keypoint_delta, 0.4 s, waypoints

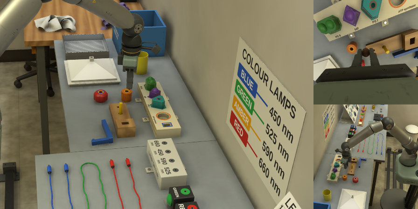R -38 899 1630, 0 100 0, -3 0 -100, 20. Base. Camera 1002, 3 52 86, 100 -6 0

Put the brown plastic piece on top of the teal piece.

R584496475502501491502501511 B500500500
